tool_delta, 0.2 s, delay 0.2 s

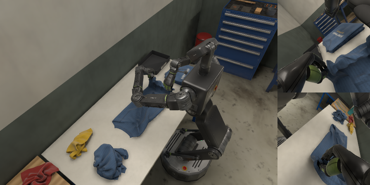R 207 1167 1135, 9 99 12, -62 15 -77, 4, tips 16 40 122, 21 59 124, 4 60 125, -12 56 122, -28 58 109. L 47 1160 1269, 8 99 11, -60 14 -79, 2, tips 16 -41 123, 21 -59 125, 4 -58 124, -12 -54 122, -28 -56 109. Base. Camera 1294, -4 73 69, 100 6 0

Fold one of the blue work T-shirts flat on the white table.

R499523471505500500496t500505499i500496499m500498499r500500500l500500500 L499527466504500500498t500494498i500504498m500502499r500500500l500499500 B500500500
